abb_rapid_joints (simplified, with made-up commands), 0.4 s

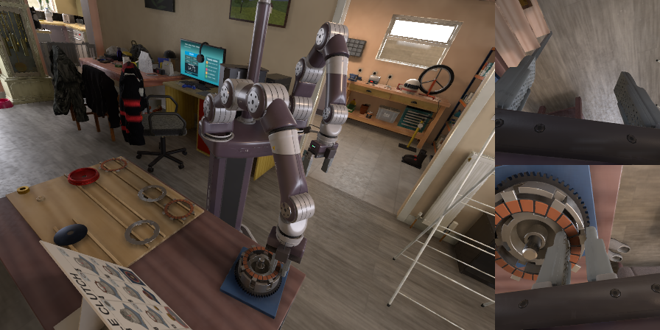R joints -1 56 11 74 1 37 51, 561 -177 99, 4 1 -100, 77 64 4, 21. L joints -17 2 26 120 0 32 17, 333 109 238, 0 0 -100, 0 100 0, 94. Torso joints 790. Base. Camera 841 -518 665, -73 46 -51, 45 88 15
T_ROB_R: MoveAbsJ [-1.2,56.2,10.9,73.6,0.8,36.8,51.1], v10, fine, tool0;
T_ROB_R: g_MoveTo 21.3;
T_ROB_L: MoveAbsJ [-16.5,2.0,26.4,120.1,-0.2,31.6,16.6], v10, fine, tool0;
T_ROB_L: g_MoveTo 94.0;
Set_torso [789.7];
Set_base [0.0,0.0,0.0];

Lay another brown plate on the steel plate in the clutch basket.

T_ROB_R: MoveAbsJ [-1.2,56.9,11.2,73.3,0.7,36.0,51.1], v20, fine, tool0;
T_ROB_R: g_MoveTo 0.5;
T_ROB_L: MoveAbsJ [-16.5,2.0,26.4,120.0,-0.1,31.6,16.6], v10, fine, tool0;
